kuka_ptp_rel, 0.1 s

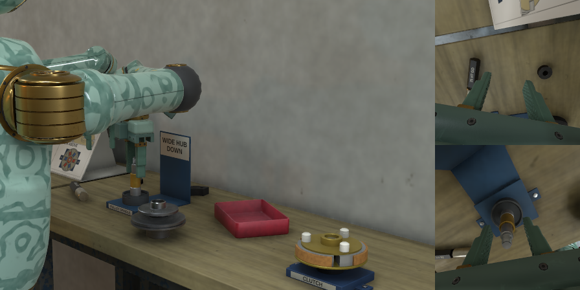R joints 100 -5 -93 69 -122 106 -124, 494 82 95, 0 0 -100, -27 -96 0, 48. L joints 89 47 -74 83 124 -122 -36, 559 310 112, 0 0 -100, 92 -38 0, 50. Torso joints 297. Base. Camera -503 -1181 472, 69 69 -19, 71 -71 1

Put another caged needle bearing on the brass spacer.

R: PTP_REL {A1 1.53, A2 0.45, A3 1.44, A4 0.11, A5 -0.31, A6 2.54, A7 -0.44}
L: PTP_REL {A1 -0.04, A2 -0.02, A3 0.00, A4 -0.04, A5 -0.05, A6 0.04, A7 -0.04}
